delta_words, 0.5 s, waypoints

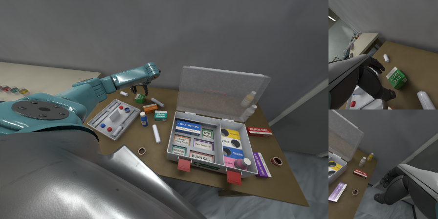R 581 246 78, -9 100 0, 39 3 92, 31, tips 15 24 125, 21 70 125, 4 70 125. L -158 493 554, -1 100 3, 93 2 -36, 65, tips 15 -7 125, 21 -87 125, 4 -87 125. Base. Camera 592, 0 77 64, 100 0 0

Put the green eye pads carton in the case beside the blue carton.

R right 0t500500500i500500500m500500500 L left 20 down 25 away 24 tipnear 2 ccw 8 tipright 1 close 1t500501500i500500500m500501500 B500500500
